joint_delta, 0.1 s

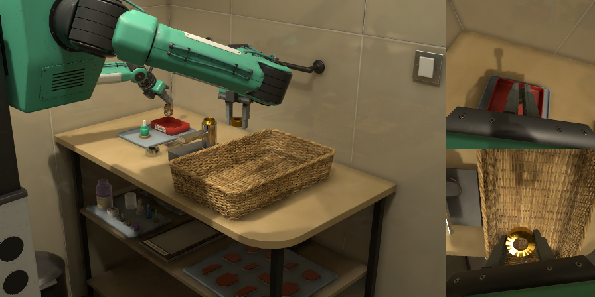R joints 65 32 -78 91 69 -89 -134, 610 -149 204, -1 0 -100, 19 -98 0, 46. L joints 32 35 -34 74 25 -45 -152, 774 388 131, 72 3 -69, 5 -100 1, 8. Torso joints 815. Base. Camera -595 -1286 771, 66 66 -37, 71 -71 0

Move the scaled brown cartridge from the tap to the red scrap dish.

R500500500500500500500490 L499498499494499506500492 B500500500
